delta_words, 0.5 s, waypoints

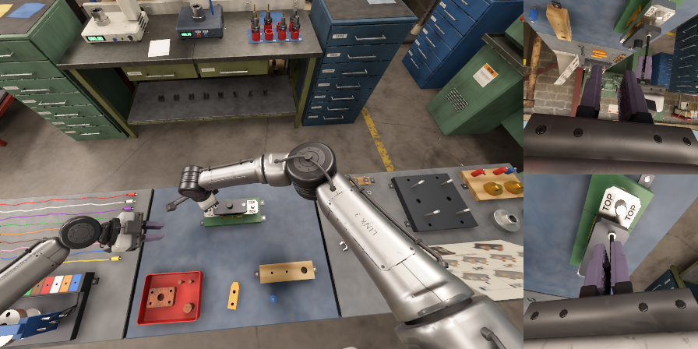R -192 661 230, 0 100 0, -62 0 79, 6. L -313 591 114, 69 71 13, -19 0 98, 22. Base. Camera 1692, 0 89 46, 100 0 0

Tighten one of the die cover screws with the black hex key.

R down 2 away 2 cw 12 close 6 L right 0 tipaway 0 B500500500
